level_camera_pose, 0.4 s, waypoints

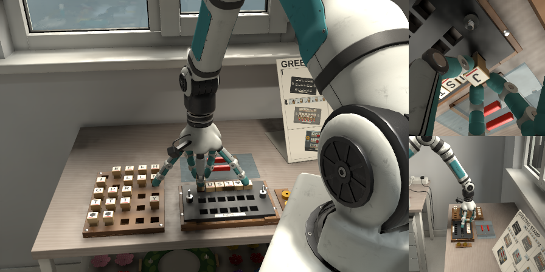R -12 551 797, 0 100 0, 0 0 100, 23, tips 0 -19 147, 106 -35 135, 11 16 147, -13 17 147, -105 -34 135. Base. Camera 1350, 0 48 88, 100 1 0
R497638449500600500500500600023t500500500i500500500m500500500r500500500l500500500 B500500500

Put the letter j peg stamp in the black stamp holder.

R497642449500600499497501600008t500503499m499498499r501499499
